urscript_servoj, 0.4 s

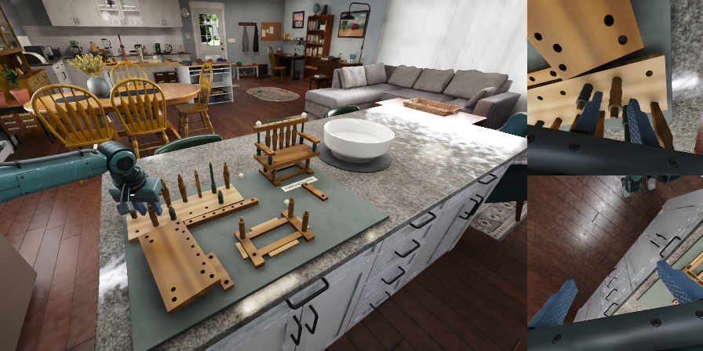R joints 153 64 -114 103 -56 116 -138, 337 -333 407, 0 0 -100, 0 100 0, 110. L joints 91 63 -103 84 83 -66 34, 543 419 83, 25 5 -97, -18 98 0, 35. Torso joints 487. Base. Head 10 33. Camera 117 16 516, 83 15 -54, 17 -98 0
servoj([2.6619, 1.1095, -1.9897, 1.8041, -0.9704, 2.0162, -2.4087]) # right
rq_move(0) # right
servoj([1.5947, 1.1009, -1.7891, 1.4746, 1.4501, -1.1568, 0.5976]) # left
rq_move(174) # left
set_torso([0.487])
set_base([0.000, 0.000, 0.0000])
set_head([0.1744, 0.5689])

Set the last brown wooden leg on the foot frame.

servoj([1.5776, 1.0969, -1.7914, 1.4716, 1.4426, -1.1374, 0.6028]) # left
